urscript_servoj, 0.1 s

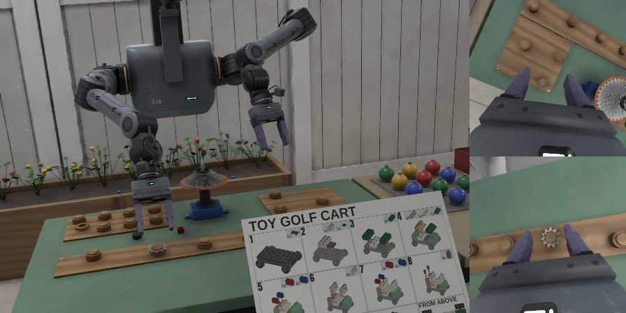R joints 93 10 -114 46 -44 -8 -49, 803 -144 71, 64 0 -77, 0 -100 0, 64. L joints 128 38 -126 113 -66 -6 -5, 557 246 182, 47 12 -88, 26 -97 0, 68. Torso joints 340. Base. Camera 1991 -170 581, -94 19 -28, 21 97 -6
servoj([1.6161, 0.1785, -1.9907, 0.8105, -0.7629, -0.1406, -0.8550]) # right
rq_move(82) # right
servoj([2.2408, 0.6679, -2.2007, 1.9681, -1.1577, -0.1007, -0.0909]) # left
rq_move(70) # left
set_torso([0.340])
set_base([0.000, 0.000, 0.0000])

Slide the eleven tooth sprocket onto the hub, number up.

servoj([1.5873, 0.1524, -2.0012, 0.7421, -0.7354, -0.1174, -0.8792]) # right
set_base([0.000, 0.000, 0.0001])
